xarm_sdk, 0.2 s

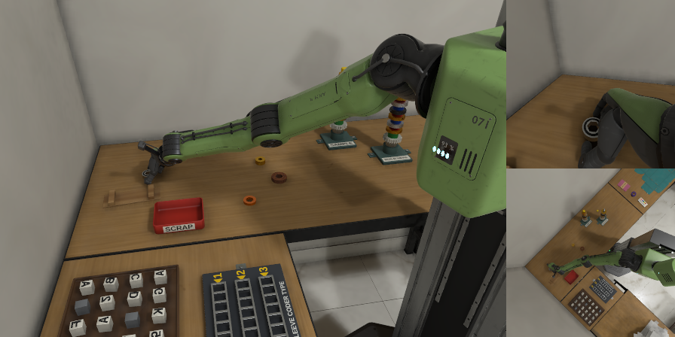R 445 -756 1, 48 -22 -85, -41 -91 0, 33, tips 15 14 109, 15 80 110, 6 43 74, -10 40 66. Base. Camera 637 295 704, -39 -73 -56, -87 49 -2
arm.set_servo_cartesian([445.0, -755.8, 0.8, 179.8, -32.0, -24.4])
arm.set_gripper_position(292)
arm.move_thumb(15.4, 13.6, 109.0)
arm.move_index(15.5, 79.8, 110.3)
arm.move_middle(6.3, 43.4, 74.3)
arm.move_ring(-9.7, 40.4, 66.0)
base.move(0.0, 0.0, 0.0)

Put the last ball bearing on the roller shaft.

arm.set_servo_cartesian([444.9, -756.0, -2.4, 179.9, -31.8, -24.5])
arm.set_gripper_position(272)
arm.move_thumb(15.9, 18.0, 107.5)
arm.move_index(16.0, 75.9, 108.9)
arm.move_middle(6.3, 43.4, 74.4)
arm.move_ring(-9.7, 40.4, 66.1)
